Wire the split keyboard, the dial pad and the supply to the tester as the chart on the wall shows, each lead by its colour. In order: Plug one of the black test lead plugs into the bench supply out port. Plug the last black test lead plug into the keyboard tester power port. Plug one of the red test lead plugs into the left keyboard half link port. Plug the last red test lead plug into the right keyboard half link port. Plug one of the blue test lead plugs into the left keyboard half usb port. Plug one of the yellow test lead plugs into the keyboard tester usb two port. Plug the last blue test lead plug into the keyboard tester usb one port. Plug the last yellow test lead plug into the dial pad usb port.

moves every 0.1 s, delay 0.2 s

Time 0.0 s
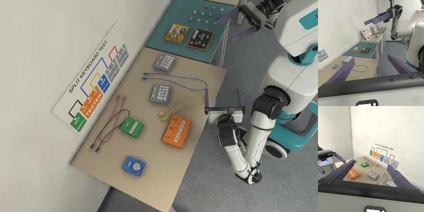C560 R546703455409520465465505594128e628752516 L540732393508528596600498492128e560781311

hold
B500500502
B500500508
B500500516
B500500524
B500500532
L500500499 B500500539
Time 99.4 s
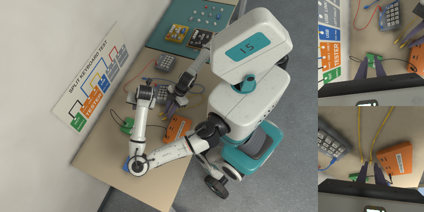C560 R469794398454585473551500414023e547740474 L433764395466591523591538483024e444738314

hold
R498503500500499500500
R496508499
R494512498500499500500
R494514497500498500500
R495513498
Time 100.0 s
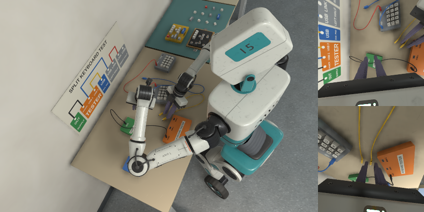C560 R467796397455585473551500414023e547741473 L433764395466591523591538483024e444738314

R497510498
R498507499
R498504499
R499502500
R499502500500500500477
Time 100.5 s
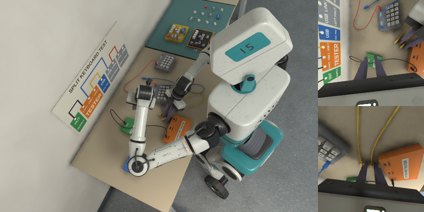C560 R465802396455585472553500415023e546744471 L433764395466591523591538483024e444738314

hold
hold
hold
hold
hold
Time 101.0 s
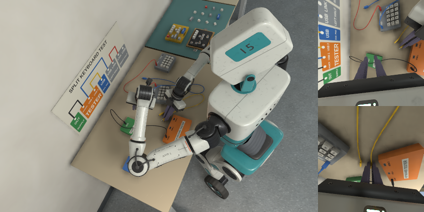C560 R465802396455585471553500415007e546744471 L433764395466591523591538483024e444738314

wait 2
R500488500496506498500
R502474499489512495500
R505471498481520491500
R506476498476528487500
R506482497473531484500
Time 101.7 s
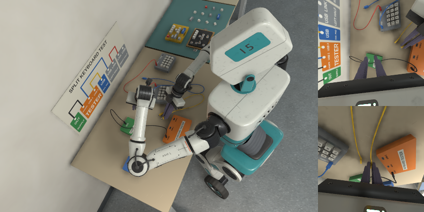C560 R466795396456584468542487410007e546743472 L433764395466591523591538483024e444738314

R506486496473530483500
R507489497473530482500e511520504
R507490497473530481500
R508491497474529480500
R508492497474528478500
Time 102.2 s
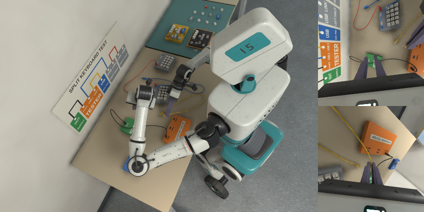C560 R469787394459577451478440423007e551750476 L433764395466591523591538483024e444738314

R508494497474527477500
R507495498474526476500
R507496497474525474500
R507497498474525473500
R508499498475524472500
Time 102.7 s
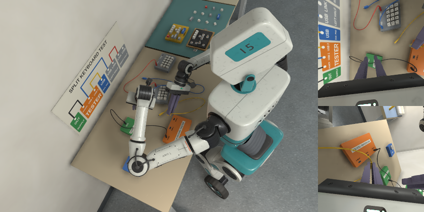C560 R473783393461568438427436475007e558759477 L433764395466591523591538483024e444738314

R508501497476522472500
R506506498478519474500
R504510498481516477500
R503513499489510486500
R502514500
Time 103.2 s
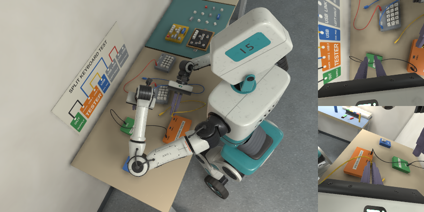C560 R477783392465556425407484532007e564768477 L433764395466591523591538483024e444738314

R501511500500500499500
R500506500
hold
R500501500
hold
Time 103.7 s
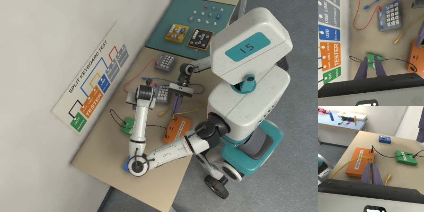C560 R478789392465553423409500541007e567772476 L433764395466591523591538483024e444738314

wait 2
R501501500
R501503500
R501505500
R500506500
R500507500
R500507500
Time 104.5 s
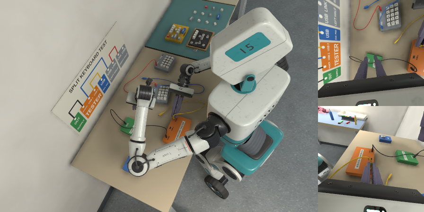C560 R478791392465553423409500541007e567773476 L433764395466591523591538483024e444738314

R501507501
R501507501501499499500
hold
R501506500502500498500
hold
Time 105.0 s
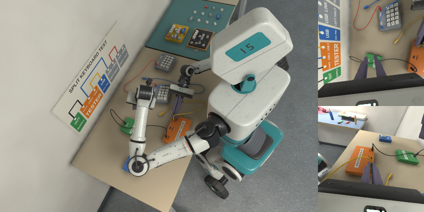C560 R478792392465552422409500541007e568774475 L433764395466591523591538483024e444738314

hold
R502509501
R502512501502500498500
R502515501503500497500
R503519502
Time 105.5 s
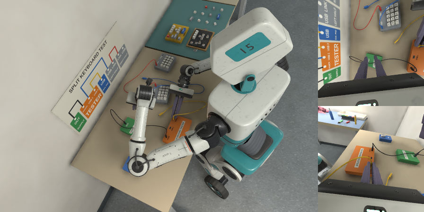C560 R478792392465552422409500541007e568774475 L433764395466591523591538483024e444738314

R503517502504499497500
R503518502
hold
R503517502
R502511501503500497500
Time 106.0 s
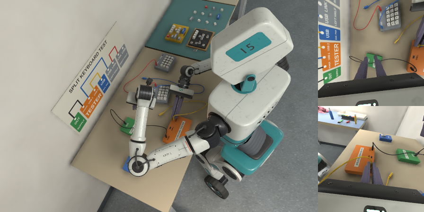C560 R478794392465552422409500541007e568775475 L433764395466591523591538483024e444738314

R501504500502500498500
R501501500502500499500
R501498499501500500500
hold
hold
R500500500
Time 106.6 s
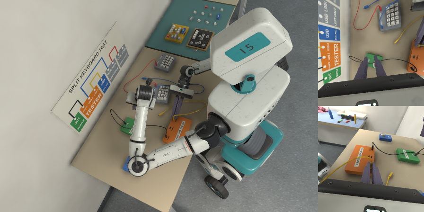C560 R478794392465553423409500541007e568775475 L433764395466591523591538483024e444738314

hold
hold
hold
R500500500500500500513
hold
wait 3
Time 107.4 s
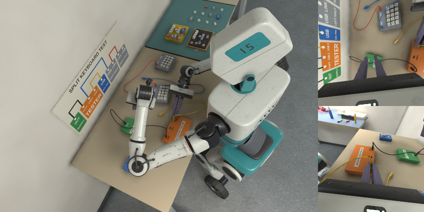C560 R478794392465553423409500541007e568774475 L433764395466591523591538483024e444738314

hold
R502496504
R505485514500501499500
R505475527502505497500
R500470541506512493500
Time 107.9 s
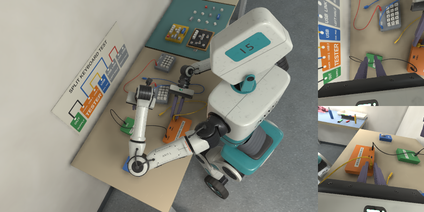C560 R479793393465553423409500541020e569774476 L433764395466591523591538483024e444738314

R493470551508519489503
R483475557509525488500
R476483559509529489500
R470490560508532491500
R467495560506533494500
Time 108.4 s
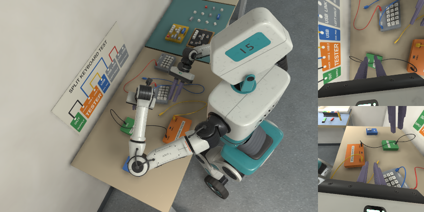C560 R476778416455566440424506564020e570758487 L433764395466591523591538483024e444738314

R465499559505533497500
R464504559505533500500
R463511557504533503500
R463518553503532506500
R465528545502528508500
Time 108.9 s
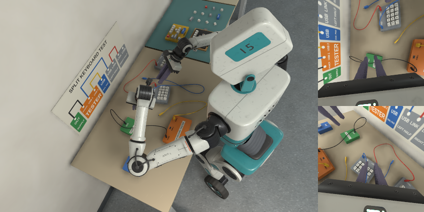C560 R458776448438576482475503597023e566746488 L433764395466591523591538483024e444738314

R470534533501521508500
R478531518
R486525507501503502500
R493517502
R497510501500500500500
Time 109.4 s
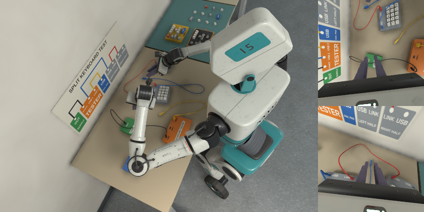C560 R441790469429570513518500598023e560753482 L433764395466591523591538483024e444738314

R498505500
R498503499
hold
hold
hold
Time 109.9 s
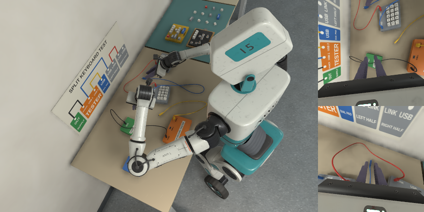C560 R438795470429569513519500598023e558755480 L433764395466591523591538483024e444738314

R498503500500501500500
R495507500
R492510501500502500500
R491511501500503500500
R492511501
R494509501500501500500
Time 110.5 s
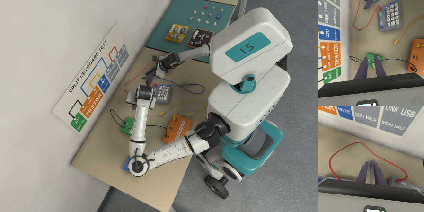C560 R437797470430570514520500598023e557756478 L433764395466591523591538483024e444738314

R497506501
R498504500
R499503500
hold
hold
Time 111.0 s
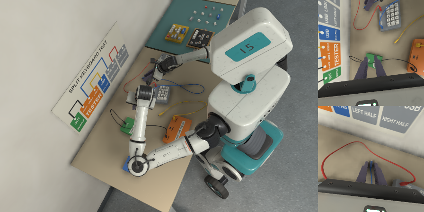C560 R433802471430570516523500597023e554757475 L433764395466591523591538483024e444738314

R500501500500500500477
hold
hold
hold
hold
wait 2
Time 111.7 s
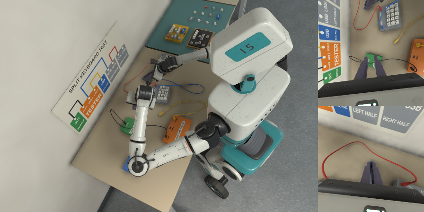C560 R433802470430569516522500597007e554758475 L433764395466591523591538483024e444738314

hold
R511487498
R524473494497501500500
R539458489485504499500
R551452485473508497500
R555454480466510495500
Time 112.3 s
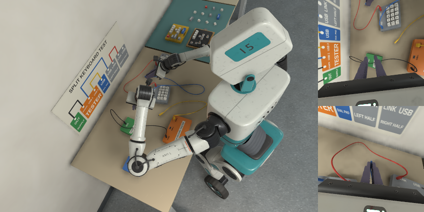C560 R441795469430570514524505597007e558757479 L433764395466591523591538483024e444738314

R554461475464512493500
R549467469465513491500
R543472464466514489500
R534479456466515487500
R525484449467515485500
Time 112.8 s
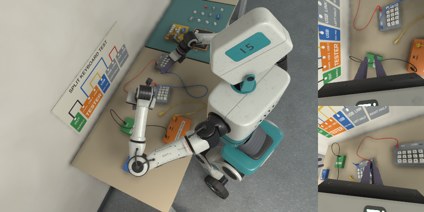C560 R469773456438577483547554570007e573755489 L433764395466591523591538483024e444738314

R515489441469516483500
R507492436470517482500
R498496430472517480500
R492500427474518478500
R487506425477519476500
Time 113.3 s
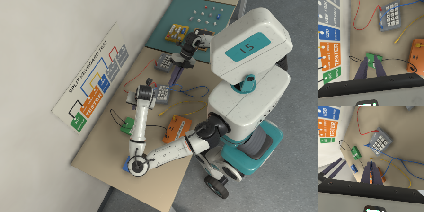C560 R478766426452575454579559514007e568758485 L433764395466591523591538483024e444738314

R485512426479519475500
R489525432481519474500
R494536442484519475500
R498540463490513484500
R501538483495506494500
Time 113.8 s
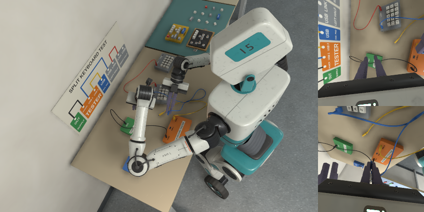C560 R473774387469573439594512468007e548762466 L433764395466591523591538483024e444738314

R502529495
R501517500500500500500
R500509500
hold
R500502501
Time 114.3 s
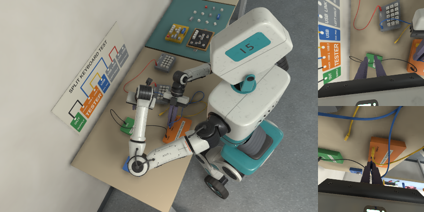C560 R473789379472572436591500459007e550772459 L433764395466591523591538483024e444738314

hold
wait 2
R499501500
R498503500500501500500
R499504500
R500505500
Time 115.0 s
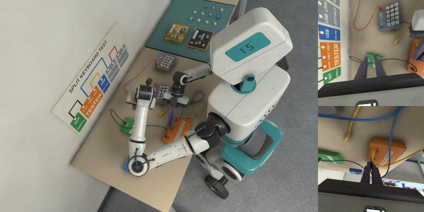C560 R473791379472572437591500459007e550772459 L433764395466591523591538483024e444738314

R500506501
R500508501
R500507501501500499500
R500507502
hold
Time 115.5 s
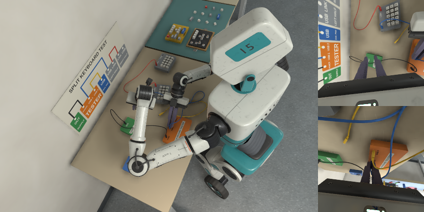C560 R473793379471571436591500459007e551773459 L433764395466591523591538483024e444738314

hold
hold
R500508502
R500512502503501498500
R501515503
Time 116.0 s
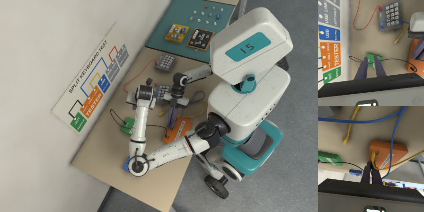C560 R473793379471571436591500459007e551773459 L433764395466591523591538483024e444738314

R501516504503500498500
R501518504504500497500
R501519505
hold
R501518504
R501512503503500498500
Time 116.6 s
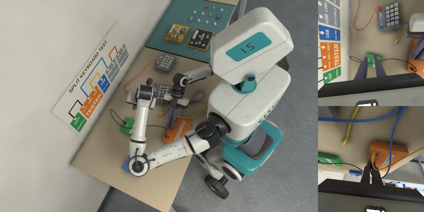C560 R473794379471571436591500459007e552774459 L433764395466591523591538483024e444738314

R500506502502500499500
R500502501
R500500501501500500500
R500499501
hold
hold
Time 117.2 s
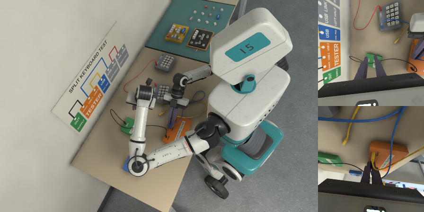C560 R473794379471572436591500459007e551774459 L433764395466591523591538483024e444738314

hold
R500498500
R499497500
R499496500
hold
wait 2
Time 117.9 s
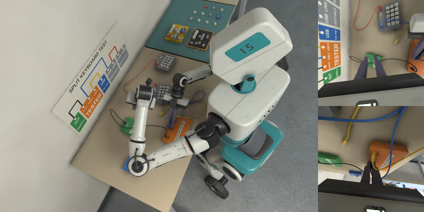C560 R473794379472572437591500459007e551773459 L433764395466591523591538483024e444738314

hold
R500500500500500500500
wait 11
R500500500500500500513
hold
hold
hold
hold
hold
R501499501 L500500500500500500497
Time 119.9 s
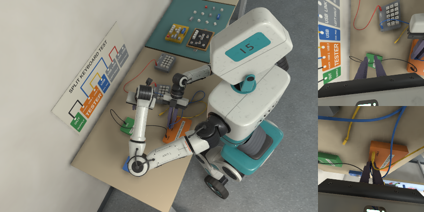C560 R473794379472573437591500459020e551773459 L433764395466591523591538483024e444738314

R504488508500500501500
R507475518503500502500
R513468533512500505500
R517465544521500508504 L502500500500500499500
R520468552526500510500 L512498499501498493500e500494498
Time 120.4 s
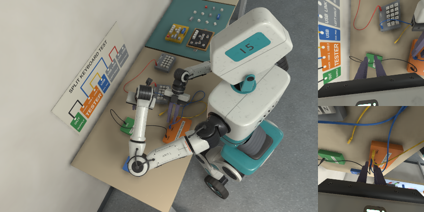C560 R475787385470574440591504459020e551771462 L433764395466591523591538483021e444738314

R522473556527499510500 L524495499502496484500e500490497
R524478559527498509500 L541493501502495475500e498493504
R525482561526497507500 L557493504500496470500e496495511
R526485562525497504500 L563497509495502475500e493493522
R527486561523497503500 L561502514491508485500e491487536
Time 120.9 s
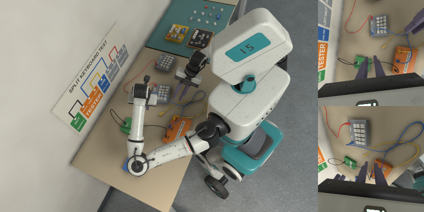C560 R485772411456586475588536469024e555753479 L443762395486596524598517489021e444735314

R528489561522496501500e537473527 L550513517487516499500e491483550
R528491561520495500500e544472526 L535522518485524511500e494477560
R529492560518495498500e548475522 L519526516483527518500e499471560
R530492559516495497500e552475518 L506527513483526520500e507465558
R530494559514495495500e552482513 L497529509482526520500e513464553
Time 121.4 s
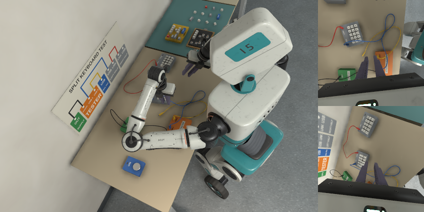C560 R501765448451586511587550496024e574738494 L472768404501600501593499463021e439727336

R529495559513495493500e549491508 L492530507481525520500e519465552
R529496558511495492500 L487533505480523519500e525470553
R530497557510494491500 L484534502479521518500e529479553
R531498557508493489500 L485529500482516514500e525488542
R531499555506493487500 L488522498488511509500e517499528
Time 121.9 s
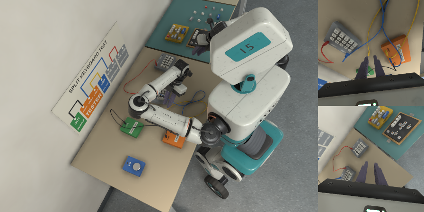C560 R517762480458587527591539517024e602731500 L469785408459587473564507423021e448709367

R526499547504494488500 L492515498494506504500
R521500537502495490500 L496510498498502501500
R512500522501497494500 L498505499
R504500507 L499503499
R501500500501500499500 L500502499
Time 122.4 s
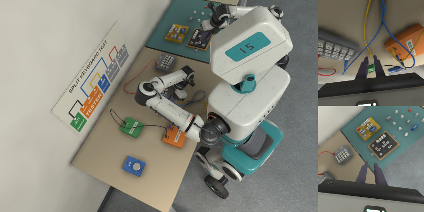C560 R530762504471591530594520529024e617729499 L464794407445576467552500414021e455708381

hold
hold
L498503499
R499500500 L495507498
L492511496
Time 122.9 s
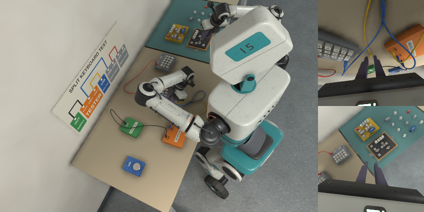C560 R531762506473591530594517530024e617729499 L464795407445577467552500415021e455708381

L491512495500501500500
L493511496
L496509498
L498507499
L499505499
